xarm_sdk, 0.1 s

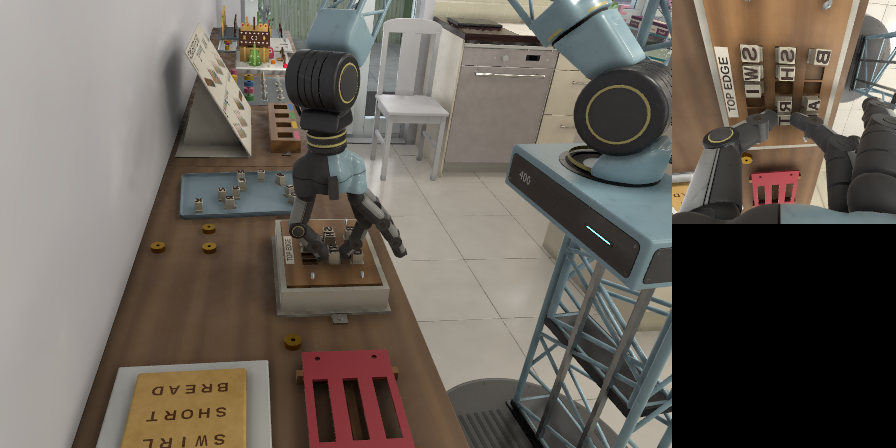R 528 -22 78, -12 1 -99, -99 10 12, 14, tips 0 -20 176, 30 107 170, 0 17 177, -30 105 171. Base. Camera 728 715 545, -23 -84 -48, -97 23 7
arm.set_servo_cartesian([528.3, -21.8, 78.4, 173.3, 0.0, -95.9])
arm.set_gripper_position(80)
arm.move_thumb(0.0, -20.2, 175.8)
arm.move_index(30.3, 107.4, 170.2)
arm.move_middle(0.0, 17.5, 177.4)
arm.move_ring(-30.3, 105.4, 170.6)
base.move(0.0, 0.0, 0.0)

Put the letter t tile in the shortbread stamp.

arm.set_servo_cartesian([528.3, -22.0, 77.5, 173.3, 0.0, -95.9])
arm.set_gripper_position(1)
arm.move_thumb(0.0, -16.8, 174.8)
arm.move_index(30.3, 107.3, 170.3)
arm.move_middle(0.0, 14.2, 176.1)
